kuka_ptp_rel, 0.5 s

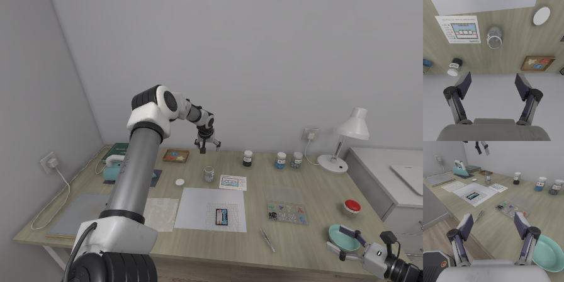R joints 95 -13 59 94 -71 37, 654 94 183, 3 97 -25, 100 -3 0, 82. L joints 125 47 65 -42 -35 25, 608 697 229, 29 24 -93, -64 77 0, 86. Torso joints 708. Camera 114 72 791, 53 65 -55, 77 -64 0

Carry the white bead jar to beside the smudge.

R: PTP_REL {A1 -0.50, A2 0.01, A3 -0.60, A4 -0.12, A5 0.10, A6 0.14}
L: PTP_REL {A1 -0.42, A2 -0.08, A3 -0.10, A4 0.29, A5 0.28, A6 -0.10}
SET_torso({t1 -29.3})
